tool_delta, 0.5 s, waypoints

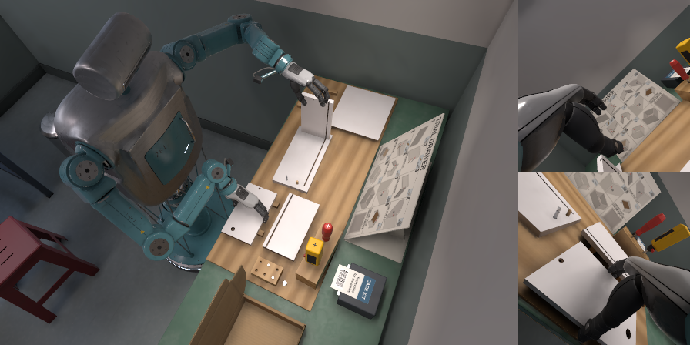R -155 1132 530, -6 99 -9, 89 1 -46, 96, tips 15 -13 122, 22 112 120, 4 113 123. L 83 868 782, 40 87 -30, -69 50 52, 66, tips 15 -6 125, 21 -87 125, 4 -87 125. Base. Camera 1172, -9 85 52, 99 11 0

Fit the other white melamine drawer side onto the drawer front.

R495501462499500500500t499543500i500472506m500473502 L500500500500499501501t500500499i500500500m500500499
